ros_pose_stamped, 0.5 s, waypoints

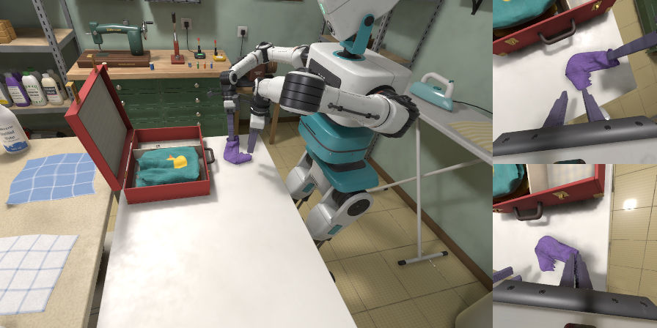R 385 -224 31, 1 42 -91, -21 -89 -41, 4. L 344 -65 93, 5 -14 -99, -30 -95 12, 37. Base. Camera 618 729 681, -24 -74 -63, -96 26 7
right_pose: {position: {x: 0.3854, y: -0.2235, z: 0.0312}, orientation: {x: -0.971, y: 0.103, z: 0.016, w: 0.215}}
right_gripper: {position: 0.0042}
left_pose: {position: {x: 0.3438, y: -0.0652, z: 0.0930}, orientation: {x: 0.986, y: -0.148, z: 0.035, w: 0.064}}
left_gripper: {position: 0.0367}
base: {forward: 0.0000, left: 0.0000, turn_left: 0.000}

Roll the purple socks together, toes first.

right_pose: {position: {x: 0.3846, y: -0.2279, z: 0.0290}, orientation: {x: -0.947, y: 0.111, z: 0.027, w: 0.299}}
right_gripper: {position: 0.0000}
left_pose: {position: {x: 0.3427, y: -0.0949, z: 0.0775}, orientation: {x: 0.988, y: -0.152, z: 0.026, w: 0.033}}
base: {forward: -0.0001, left: 0.0000, turn_left: 0.000}
